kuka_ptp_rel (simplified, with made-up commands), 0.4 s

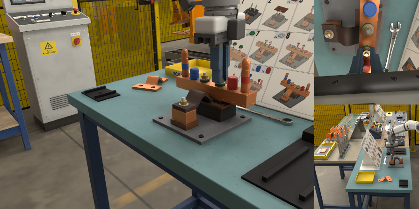R joints 32 46 70 0 64 39, 621 -355 950, 0 0 -100, 94 33 0, 12. Torso joints 480. Base. Camera 253 -817 1120, 40 84 -36, 89 -45 -6

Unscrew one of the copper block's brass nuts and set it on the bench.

PTP_REL {A1 -0.08, A2 -0.15, A3 0.25, A4 -0.29, A5 -0.27, A6 -48.44}
GRIP(0.1)
